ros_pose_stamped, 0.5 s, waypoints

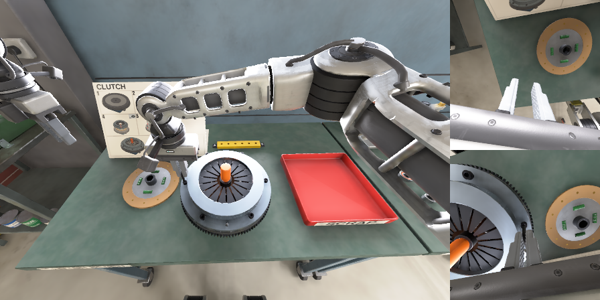R 376 121 144, 0 0 -100, 0 100 0, 5. L 419 419 233, 0 0 -100, -34 -94 0, 24. Base. Head 0 45. Camera 121 0 487, 71 0 -71, 0 -100 0
right_pose: {position: {x: 0.3765, y: 0.1211, z: 0.1440}, orientation: {x: -0.002, y: -1.000, z: 0.000, w: 0.001}}
right_gripper: {position: 0.0054}
left_pose: {position: {x: 0.4192, y: 0.4194, z: 0.2327}, orientation: {x: 0.985, y: -0.174, z: -0.002, w: 0.001}}
left_gripper: {position: 0.0237}
base: {forward: 0.0000, left: 0.0000, turn_left: 0.000}
head: {pan: 0.001, tilt: 0.786}

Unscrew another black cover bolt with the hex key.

right_pose: {position: {x: 0.3754, y: 0.1168, z: 0.1438}, orientation: {x: -0.333, y: -0.943, z: 0.000, w: 0.002}}
right_gripper: {position: 0.0004}
left_pose: {position: {x: 0.4188, y: 0.4190, z: 0.2325}, orientation: {x: 0.985, y: -0.174, z: -0.002, w: 0.001}}
